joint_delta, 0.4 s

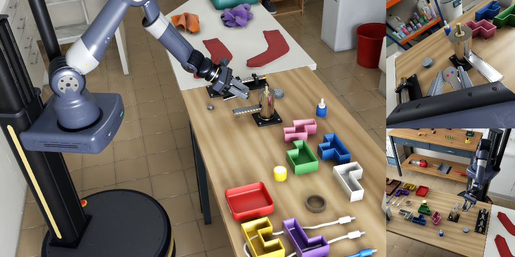R joints -29 54 93 -128 27 -29, 617 223 882, 80 4 -60, 2 -100 -4, 37. Torso joints 519. Camera 778 -1106 1750, -22 77 -60, 98 19 -10

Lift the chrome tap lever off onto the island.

R488584491400576632490
